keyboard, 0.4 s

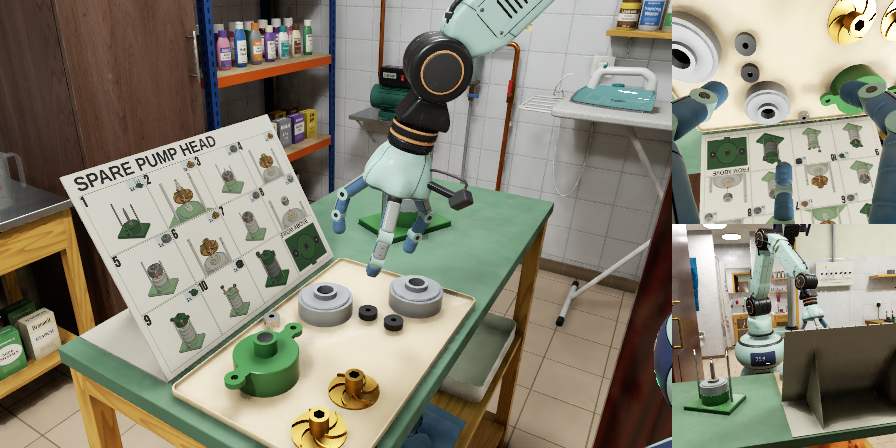R 57 335 662, -25 97 4, -88 -21 -43, 103, tips 0 -60 146, 52 29 147, -51 30 146. Base. Camera 1296, 0 42 91, 100 -1 0

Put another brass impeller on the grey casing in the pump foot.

> a22 f51 s92 k1 q4 l13
